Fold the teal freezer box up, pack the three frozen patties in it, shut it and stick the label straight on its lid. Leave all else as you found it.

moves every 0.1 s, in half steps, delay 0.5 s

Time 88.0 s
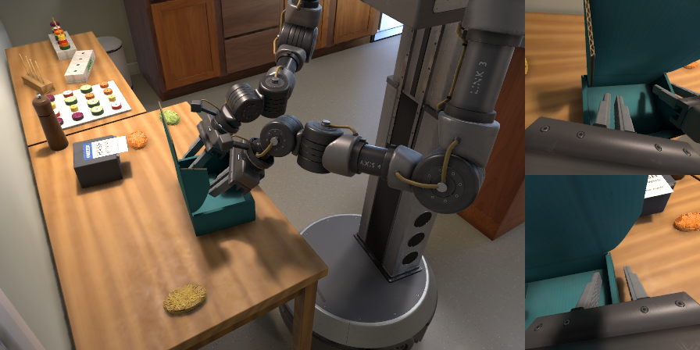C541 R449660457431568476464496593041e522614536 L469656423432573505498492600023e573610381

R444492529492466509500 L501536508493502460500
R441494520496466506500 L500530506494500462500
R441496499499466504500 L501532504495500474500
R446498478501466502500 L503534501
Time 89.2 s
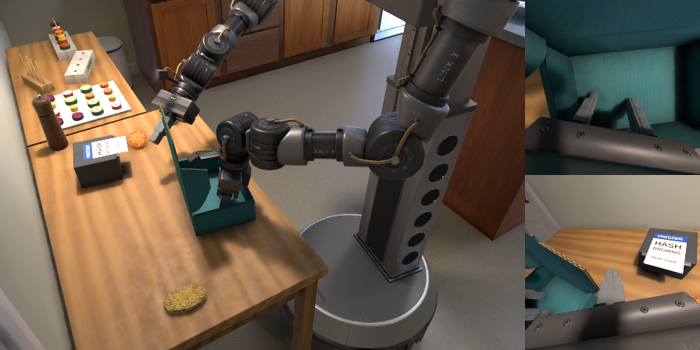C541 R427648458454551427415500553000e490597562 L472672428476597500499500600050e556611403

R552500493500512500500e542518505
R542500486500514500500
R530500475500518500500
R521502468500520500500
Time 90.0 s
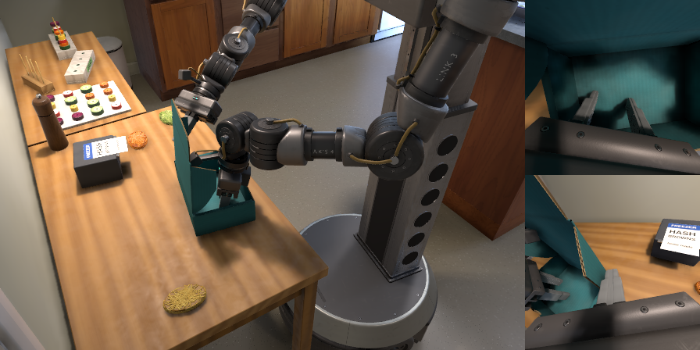C541 R444648459450551430418500558000e503602566 L472672428476597500499500600050e556611403

R494504451500518500500
R491502454500516500500
R485500461500514500500
R480502473500512500500
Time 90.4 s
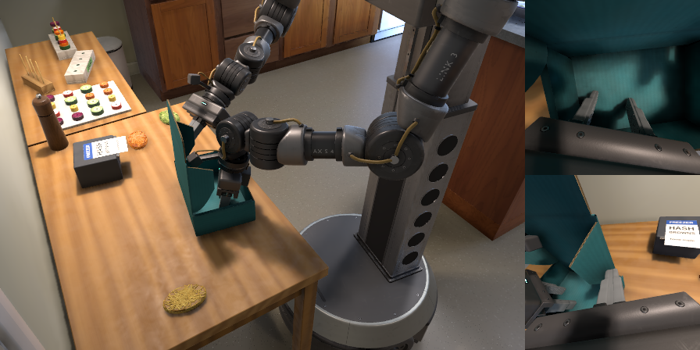C541 R446648453441551438428500569000e509608555 L472672428476597500499500600050e556611403

R484502484500508500500
R490502491
hold
hold
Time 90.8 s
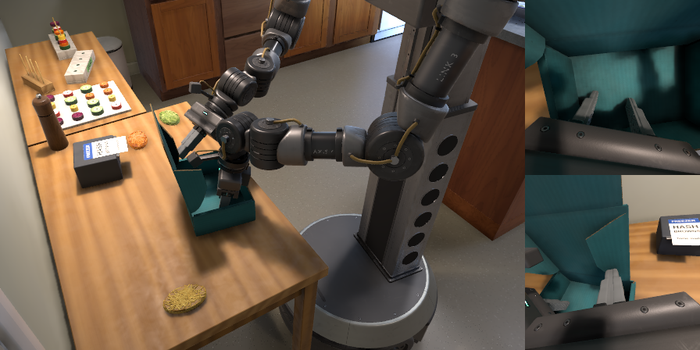C541 R446648444434551445436500577000e513612543 L472672428476597500499500600050e556611403

hold
hold
hold
hold
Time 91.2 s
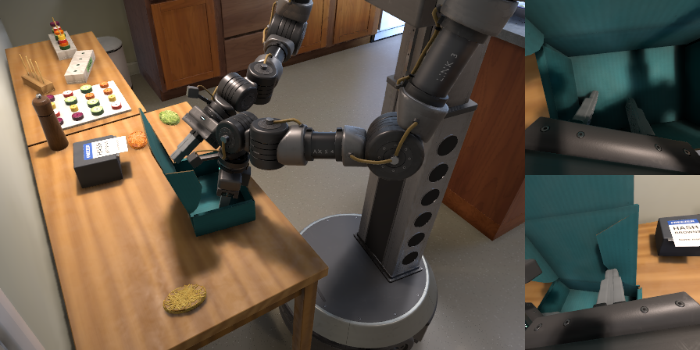C541 R444648442431551448440500580000e513612539 L472672428476597500499500600050e556611403

R512504511498512488500
R534504525497524478500
R560502545497532472500
R572502564497532473500e571512510
R571504584497532473500e569508523
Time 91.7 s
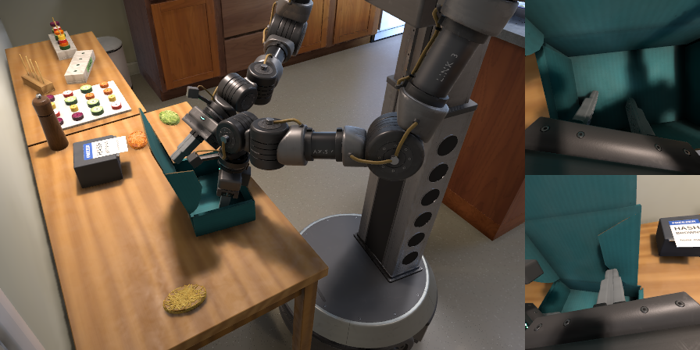C541 R444648441432551448439500579000e513612539 L472672428476597500499500600050e556611403

R555504595499532473500e560504528 L501518497500498500500
R528504607501532472500e542498532 L504500499498488507500
R504504613502532474500e524496534 L511476501494474515500
R482504616502532476500e504494537 L518436502494466519500
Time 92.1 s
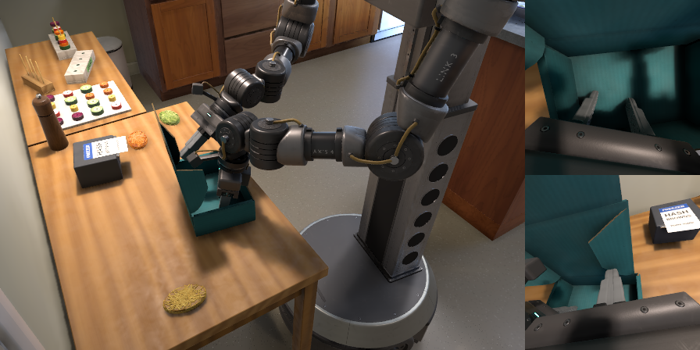C541 R452648448432559457453508588000e524614539 L472672428476597500499500600050e556611403

R471504615502532476540e489494535 L525402500492466522500
R459508611503532478540e479492530 L533398480494466521500
R450514608506532479540 L540412457492466522500
R440518598506532481540 L543440426494466521500
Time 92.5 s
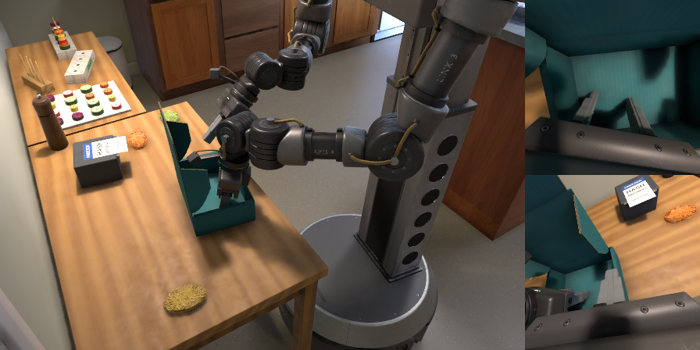C541 R461648466436571471474516595000e532615545 L472672428474597498494501600050e558611400

R435520594509530482540 L546464406494466521500
R431520591509530482540 L546482394494466521500
R429520591508530485527 L543488390492466520500
R428522592508532485500 L528488389493470517500
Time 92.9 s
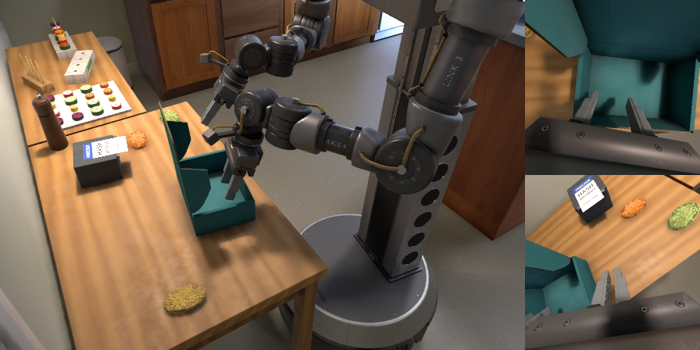C541 R455649488443581485497516599023e530613552 L477655426463592486471503596050e560609386

R430522587508532487500 L512486392496476512500
R441518575510532486500 L493484411498486507500
R457514555509530489500 L483488438
R477506531506520494500 L485492469
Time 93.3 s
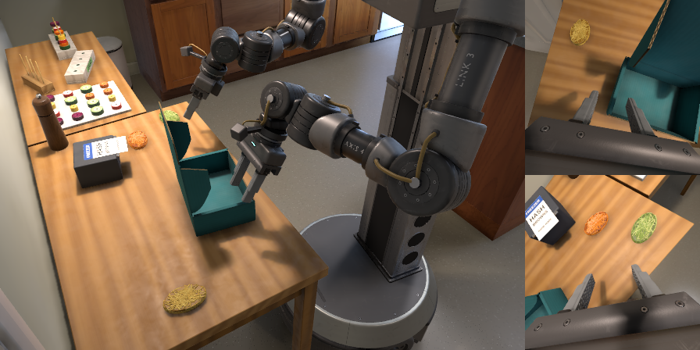C541 R442652506452588500519510598081e525613549 L486648408455585472450501586050e558596360

L494496487
hold
hold
hold
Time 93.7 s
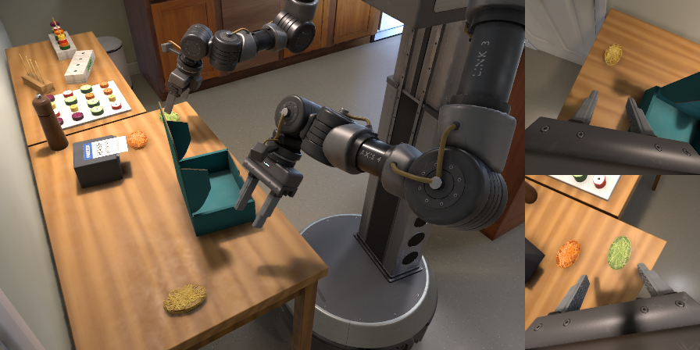C541 R430657522462591514540502592086e513612547 L488645390453580464438499579050e563590350

hold
hold
R503498501
R504498501 L500500500
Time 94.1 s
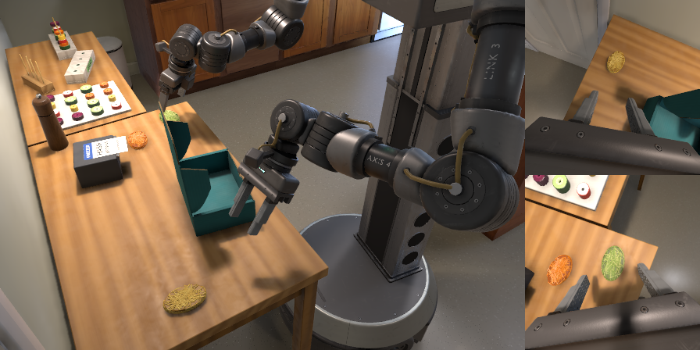C541 R428657524464592518545500589086e511611548 L487644387453580463438500579050e565591350

hold
hold
hold
R493510504494500487500
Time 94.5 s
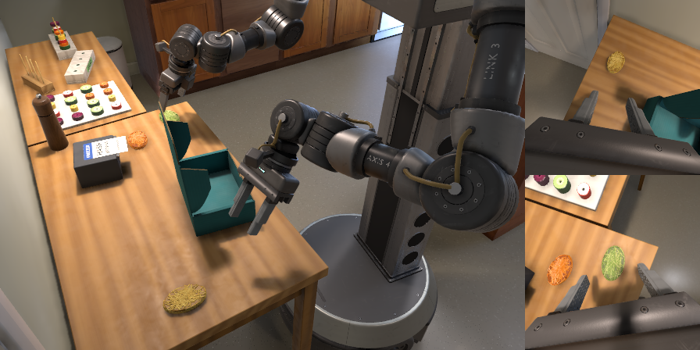C541 R428657524464592518545500589086e511611548 L486644387453580463438500579050e565591350

R488520508487500475500
R482536510482500466500
R480546511482500466500
R482556508483500468500
R485554507487500473500
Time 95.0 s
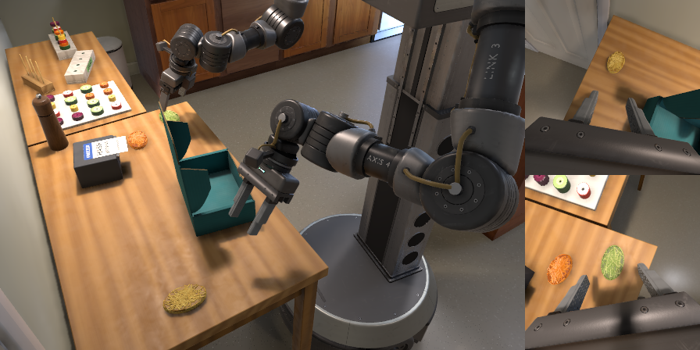C541 R428657524465592518545500589086e511611547 L486644387453580463438500579050e565591350

R491546505492500484500
R497534503
R500518500
R500506500
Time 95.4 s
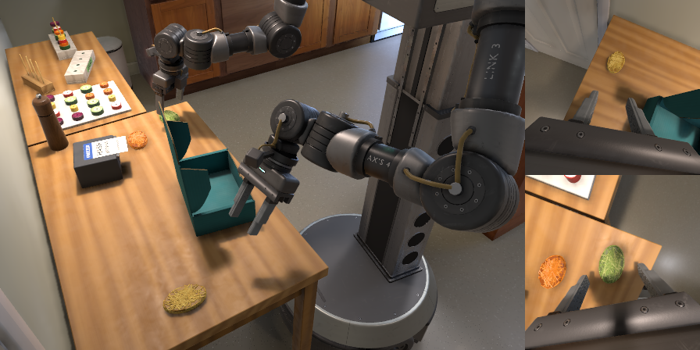C541 R425664526486599507545500589086e505610530 L486644387453580463438500579050e565591350

hold
R500500500500500500496
hold
hold
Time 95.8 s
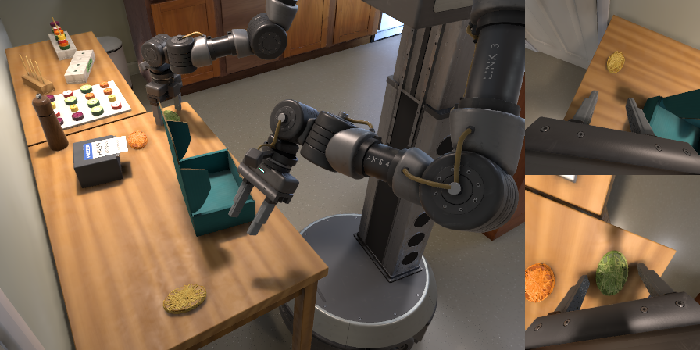C541 R423673527496600502545500589086e500608525 L486644387453580463438500579050e565591350

hold
R501500502500502500496
hold
R500500500500500500496
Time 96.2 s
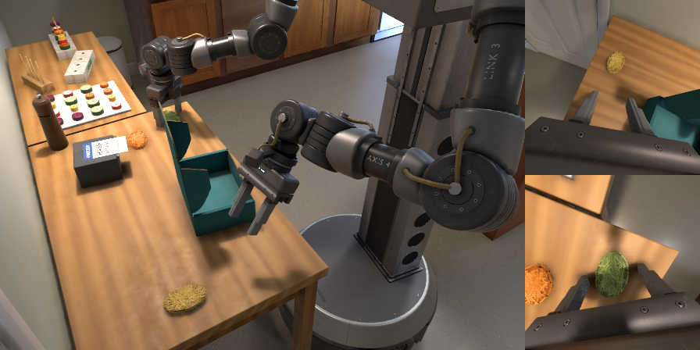C541 R423673527496600502545500589085e500608525 L486644387453580463438500579050e565591350

hold
R500498500500500500496
hold
R500500500500500500496
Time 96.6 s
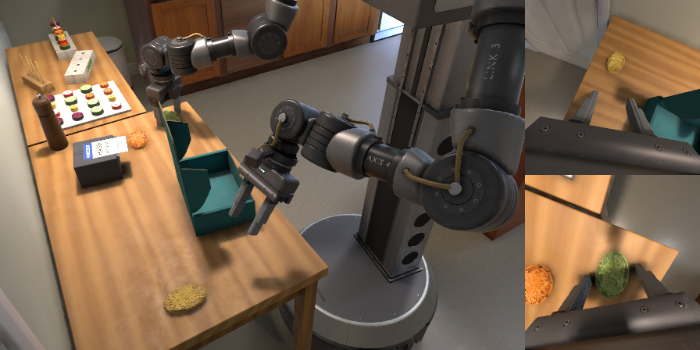C541 R423673527496600502546500589078e500608525 L486644387453580463438500579050e565591350

hold
R500500500500500500496
hold
R500500500500500500496
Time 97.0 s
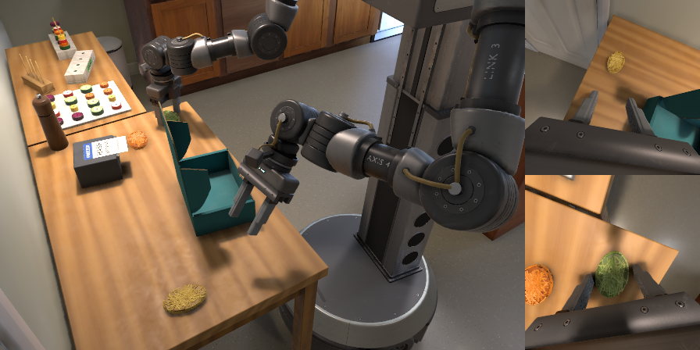C541 R423673527496600502546500589070e500608525 L486644387453580463438500579050e565591350

hold
R500500500500500500496
hold
R500498500501500502500
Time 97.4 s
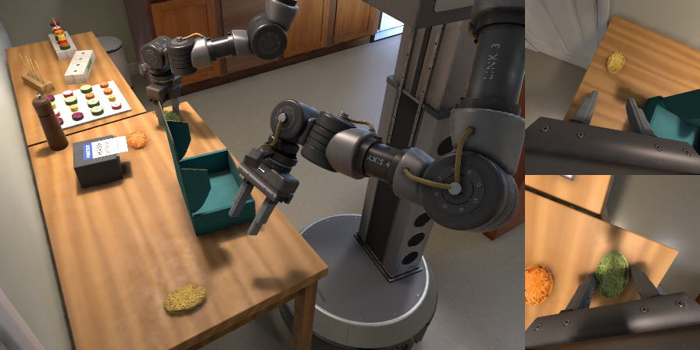C541 R423673527496600502546500589062e500608525 L486644387453580463438500579050e565591350

R500486500502500506500
R500470500503500509500
R501448502506500511500
R501434502506500513500
R500438500506500513500
R500454500506500511500
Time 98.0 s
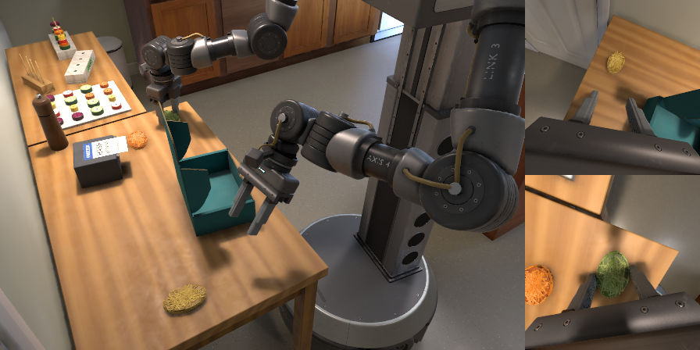C541 R423673527495600503546500589059e501609526 L486644387453580463438500579050e565591350

R500474500
hold
hold
hold
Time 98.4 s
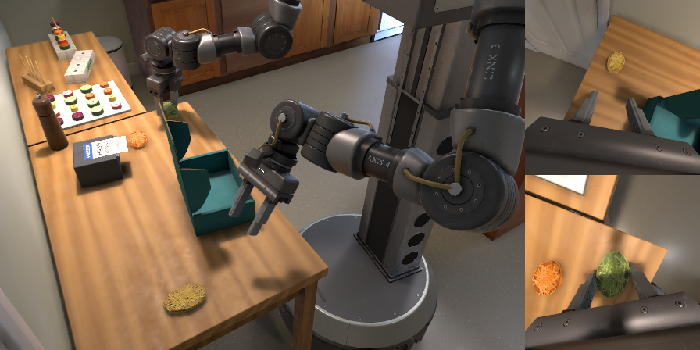C541 R423662527487599506546500589059e504610533 L486644387453580463438500579050e565591350

R517496482499490504500
R534492463501480508500
R559486436501474510500
R572480421501474510500
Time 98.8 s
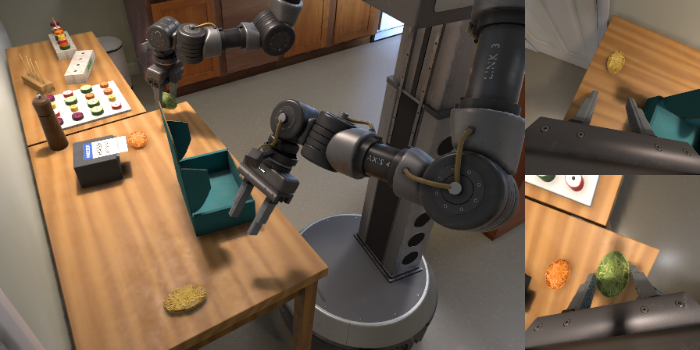C541 R423658527483598508546500589059e505610536 L486644387453580463438500579050e565591350

R581478409501474510500
R583480407501474508500
R583480407500474506500
R584480404500474506500
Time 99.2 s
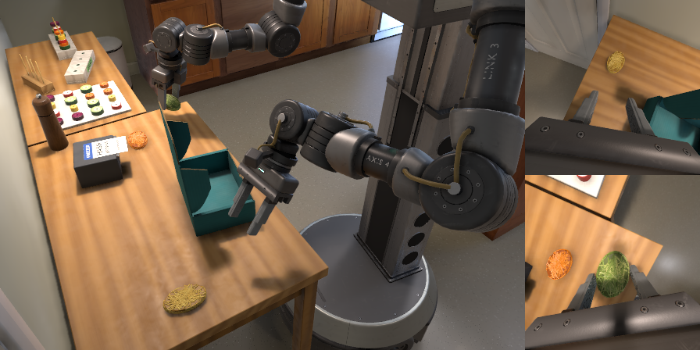C541 R429657521478597507536501593059e511612539 L486644387453580463438500579050e565591350

R579482404500474506500
R573484397501474504500
R561490393501474502500
R550494386503474501500
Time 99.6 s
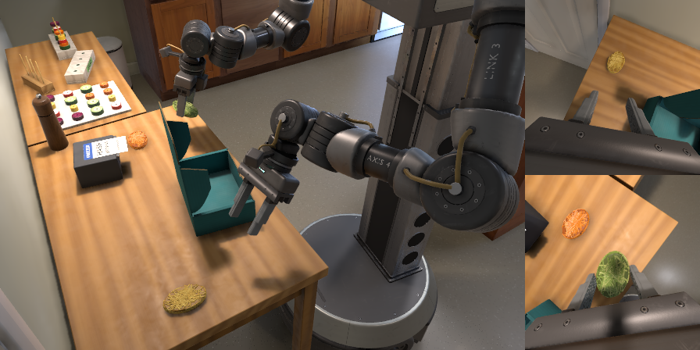C541 R445653503471596504519502598059e515611550 L486644387453580463438500579050e565591350

R546496379502474499500
R539496379502474499500
R541498377500474500500
R536500382500474500500
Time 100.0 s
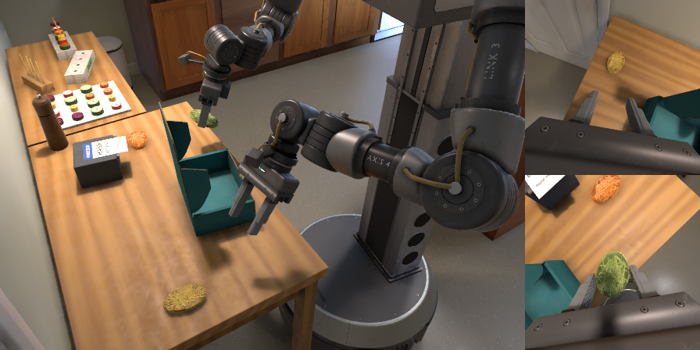C541 R459650484467595499502501600059e505608553 L486644387453580463438500579050e565591350

R526514384501474497500 L500500500
R511532389501474496500
R483562413501476496500
R463582441501474496500
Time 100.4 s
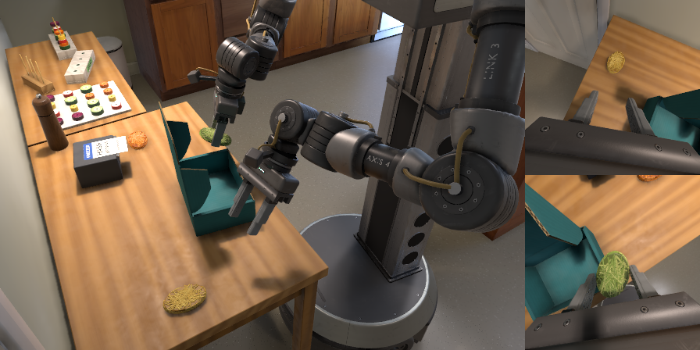C541 R468650461468595495485500599059e500608537 L486644387453580463438500579050e565591350

R458584470501474496500
R470568485499476496500
R482548496499484498500
R494532500500492500522
